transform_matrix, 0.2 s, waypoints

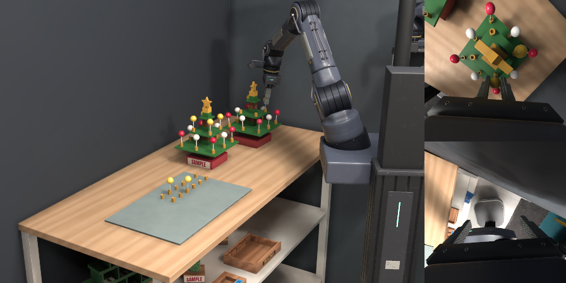R 358 -119 360, 0 0 -100, 0 -100 0, 110. L 476 433 185, -1 13 -99, 100 9 1, 23. Base. Camera -2098 464 962, 93 7 -35, 8 -100 0
right matrix: 1.000 0.000 -0.002 0.358 0.000 -1.000 -0.001 -0.119 -0.002 0.001 -1.000 0.360; gripper: 0.110
left matrix: -0.088 0.996 -0.006 0.476 0.988 0.088 0.126 0.433 0.126 0.005 -0.992 0.185; gripper: 0.023
base: 0.000 0.000 0.000

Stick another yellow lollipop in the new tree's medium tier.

right matrix: 1.000 0.000 -0.001 0.358 0.000 -1.000 -0.001 -0.119 -0.001 0.001 -1.000 0.360
left matrix: -0.088 0.996 -0.006 0.476 0.988 0.089 0.126 0.433 0.126 0.005 -0.992 0.185; gripper: 0.037
